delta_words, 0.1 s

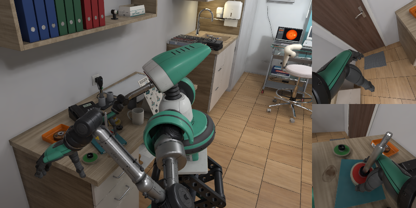R -266 852 1249, 7 94 -34, -98 0 -20, 83, tips 14 -1 124, 23 96 127, 7 97 126, -10 43 56, -22 42 50. L -264 541 587, 0 100 0, 99 0 -15, 96, tips 15 12 123, 21 -106 124, 4 -106 125, -13 -107 122, -28 -104 102. Base. Camera 914, 1 46 89, 100 -3 0

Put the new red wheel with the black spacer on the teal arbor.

R left 1 down 9 away 1 tipaway 0 close 15t502533498i498480502m499486499r500500500l500500500
